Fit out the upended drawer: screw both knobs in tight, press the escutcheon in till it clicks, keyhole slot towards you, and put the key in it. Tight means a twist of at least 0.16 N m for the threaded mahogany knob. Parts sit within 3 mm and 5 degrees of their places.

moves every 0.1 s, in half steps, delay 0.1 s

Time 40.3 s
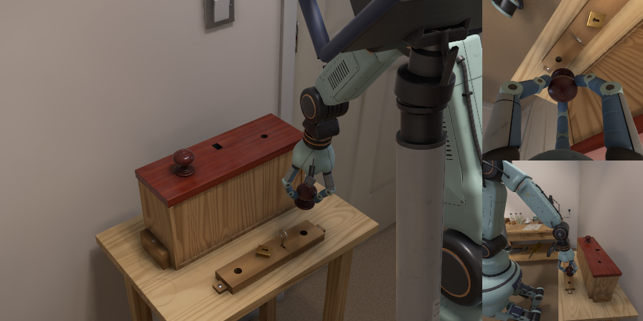C535 R536694503490598517412483544042t500472646i525514646m475515646e572571437

R502416499529418492500
R498422505530418489500
R493430514531418486500
R486442522529420481500
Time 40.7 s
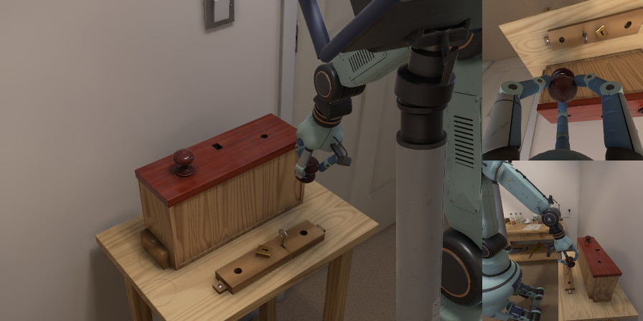C535 R535676505482594531403488481042t500472646i525514646m475515646e580567423

R482450528523422477500
R477460536510426474500
R473470543499426468500
R467480549492426466500
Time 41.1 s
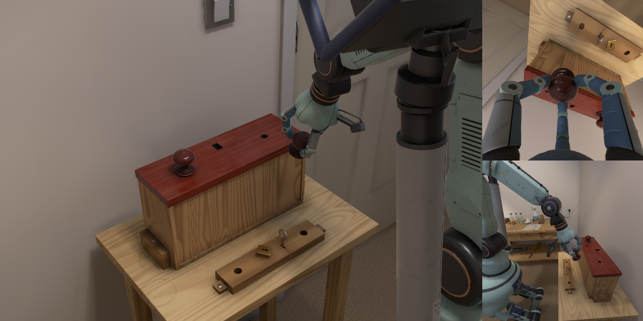C535 R531668511482594530424507435042t500472646i525514646m475515646e578568426

R463488556491424469500i485489493m515491494
R459494562491424474500
R457498567488422477500
R457504567487422480500
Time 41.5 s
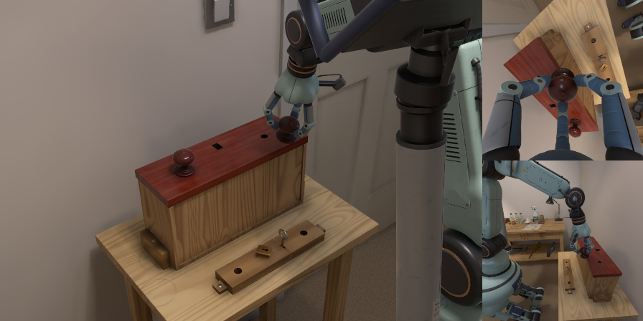C535 R522666525492599513482511402042t500472646i525514646m475515646e567576445

R460508559486428482500
R473514538488444488500
R487518519490464493500
R496512506495482498500
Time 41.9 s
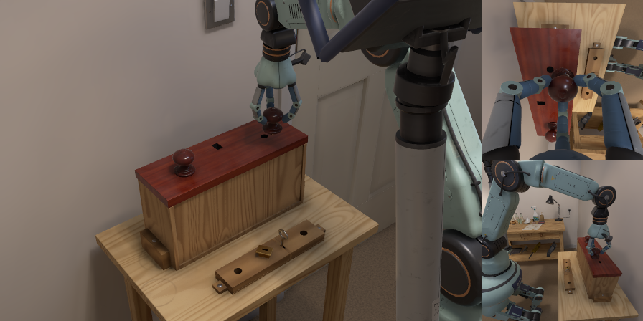C535 R516668533499600502522502403042t500472646i525514646m475515646e559587459

hold
hold
hold
R495502509
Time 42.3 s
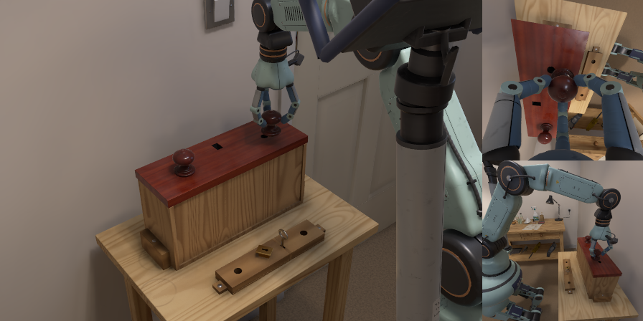C535 R516669534499600500527500404042t500472646i525514646m475515646e559587460

R488504516
R485506520
R487506519
R490510517502498499500
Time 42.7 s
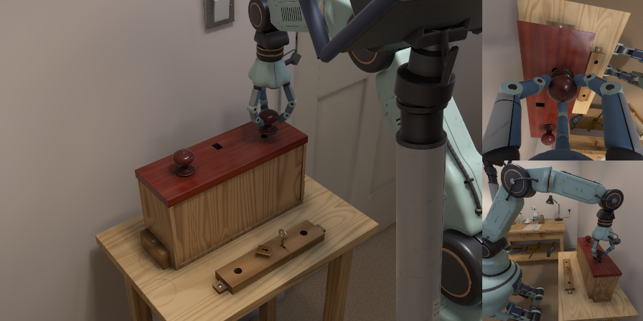C535 R513671538500600500527500404042t500472646i525514646m475515646e557591464

R491512515
R494512507500500500500
R499506503
R500504500
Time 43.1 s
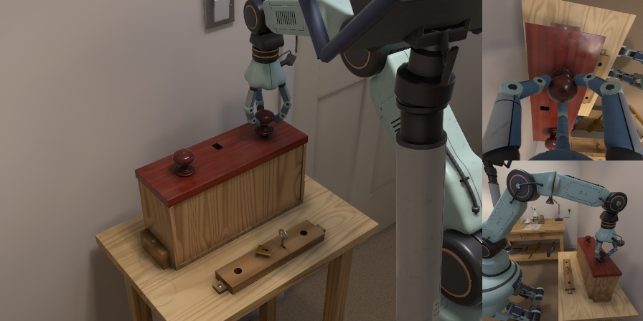C535 R512673540500600500528500404042t500472646i525514646m475515646e555593465

R500504500
R500504500
R500504500
hold
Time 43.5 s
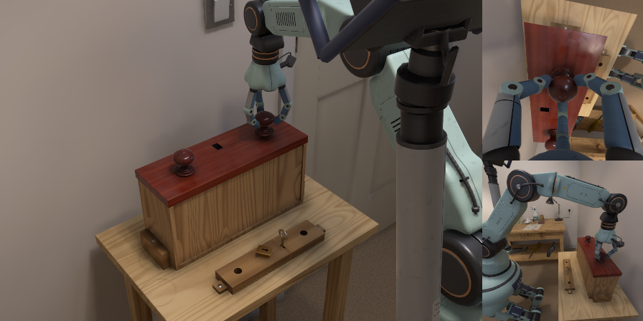C535 R512674539500600500528500404042t500472646i525514646m475515646e555593465

hold
R500502500500524500500t500521491i475484486m524485488
R500502500500566500500t500531484i464478475m535479477
R500502500500594500500t500531483i463478474m535478476
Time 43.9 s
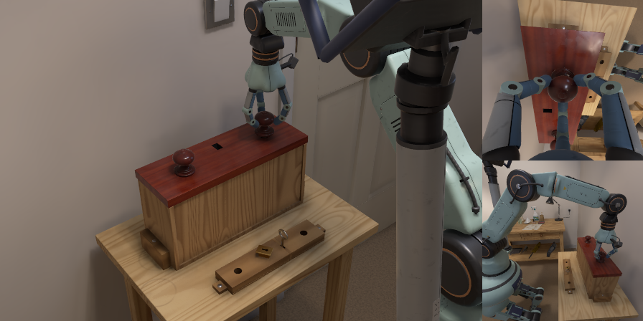C535 R512674539500600500505500400040t500472646i525513646m476515646e555593465

R500502500500604500500i464478475
R500502500500604500500t500530484m534478477
R500502500500604500500
R500502500500606500500i463478474m534478476
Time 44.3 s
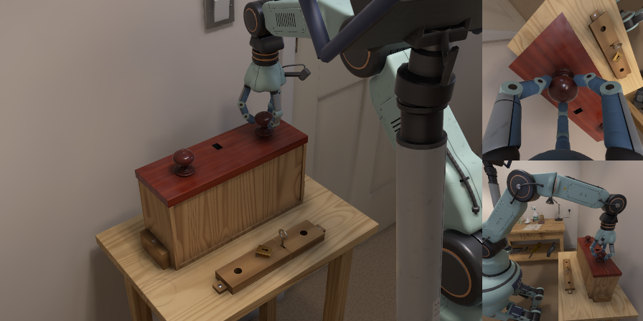C535 R512674539500600500426500432040t500473645i525513646m476515646e555593465

R498502501500606500500
R498504501500606500500
R500502500501604502500
R500502500501604502500t500531484m535477476
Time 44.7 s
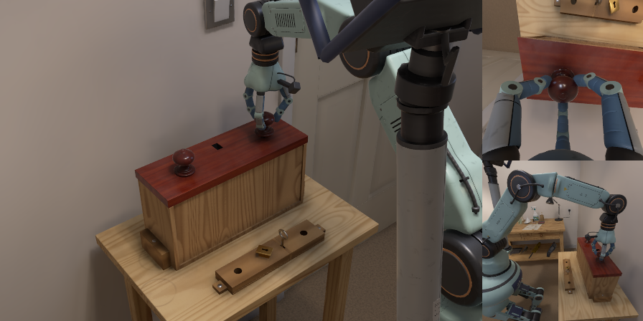C535 R512674539500600500400500496040t500473645i525513646m476515645e555593465

R499502503500604500500
R499502503500604500500
R499502503500606500500
R499502503500606500500
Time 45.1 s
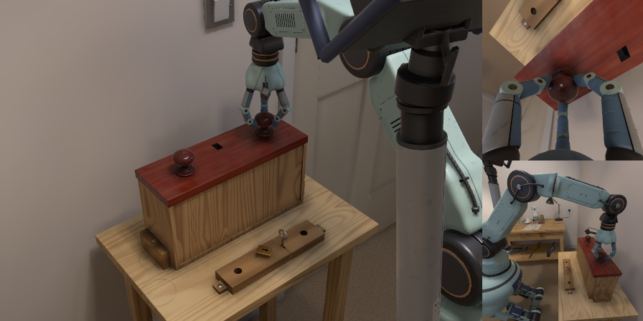C535 R512674539500600500434501575040t500473646i525513646m476514645e555594466

R499502503500604500500
R501502502503604501500i462479474m534478476
R501502502503606501500
R501502502500604500500
